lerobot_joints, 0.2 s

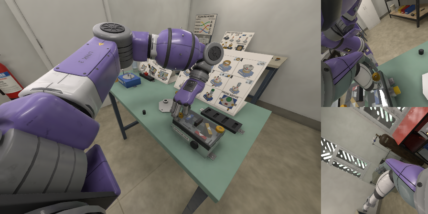R joints 51 118 30 134 -120 74 -6, 454 -298 495, 96 28 5, 28 -95 -11, 96, tips 15 -12 123, 21 106 124, 4 106 125, -13 107 122. L joints 146 48 -117 90 131 -108 -134, 439 260 92, 1 0 -100, 99 13 1, 32, tips 16 -23 124, 24 -71 125, 7 -70 125, -10 -41 60. Torso joints 330. Base. Head 49 37. Camera 169 66 374, 52 60 -61, 76 -65 0
{"right_j1.pos": 51.2, "right_j2.pos": 118.0, "right_j3.pos": 30.4, "right_j4.pos": 133.6, "right_j5.pos": -120.1, "right_j6.pos": 74.2, "right_j7.pos": -5.6, "right_grip.pos": 100, "right_thumb_x.pos": 15.0, "right_thumb_y.pos": -12.0, "right_thumb_z.pos": 123.1, "right_index_x.pos": 21.1, "right_index_y.pos": 105.6, "right_index_z.pos": 124.2, "right_middle_x.pos": 4.0, "right_middle_y.pos": 106.3, "right_middle_z.pos": 125.3, "right_ring_x.pos": -12.5, "right_ring_y.pos": 106.7, "right_ring_z.pos": 121.6, "left_j1.pos": 146.3, "left_j2.pos": 48.1, "left_j3.pos": -116.7, "left_j4.pos": 89.8, "left_j5.pos": 131.4, "left_j6.pos": -107.7, "left_j7.pos": -133.8, "left_grip.pos": 33, "left_thumb_x.pos": 16.0, "left_thumb_y.pos": -23.2, "left_thumb_z.pos": 124.5, "left_index_x.pos": 24.3, "left_index_y.pos": -70.8, "left_index_z.pos": 125.2, "left_middle_x.pos": 6.6, "left_middle_y.pos": -69.8, "left_middle_z.pos": 125.1, "left_ring_x.pos": -9.9, "left_ring_y.pos": -41.3, "left_ring_z.pos": 59.7, "t1.pos": 330.0, "forward.pos": 0.0, "left.pos": 0.0, "turn_left.pos": 0.0, "pan.pos": 49.5, "tilt.pos": 37.5}

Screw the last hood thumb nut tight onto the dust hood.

{"right_j1.pos": 51.2, "right_j2.pos": 117.8, "right_j3.pos": 30.3, "right_j4.pos": 133.8, "right_j5.pos": -120.3, "right_j6.pos": 74.3, "right_j7.pos": -5.5, "right_grip.pos": 100, "right_thumb_x.pos": 14.9, "right_thumb_y.pos": -12.0, "right_thumb_z.pos": 123.1, "right_index_x.pos": 21.1, "right_index_y.pos": 105.6, "right_index_z.pos": 124.3, "right_middle_x.pos": 3.9, "right_middle_y.pos": 106.3, "right_middle_z.pos": 125.3, "right_ring_x.pos": -12.6, "right_ring_y.pos": 106.7, "right_ring_z.pos": 121.6, "left_j1.pos": 147.4, "left_j2.pos": 54.5, "left_j3.pos": -118.0, "left_j4.pos": 90.0, "left_j5.pos": 137.9, "left_j6.pos": -97.8, "left_j7.pos": -114.0, "left_grip.pos": 34, "left_thumb_x.pos": 15.8, "left_thumb_y.pos": -22.4, "left_thumb_z.pos": 124.5, "left_index_x.pos": 24.3, "left_index_y.pos": -70.1, "left_index_z.pos": 125.4, "left_middle_x.pos": 6.6, "left_middle_y.pos": -70.2, "left_middle_z.pos": 125.0, "left_ring_x.pos": -9.9, "left_ring_y.pos": -40.2, "left_ring_z.pos": 65.2, "t1.pos": 331.3, "forward.pos": -0.1, "left.pos": 0.2, "turn_left.pos": 0.0, "pan.pos": 49.4, "tilt.pos": 37.5}
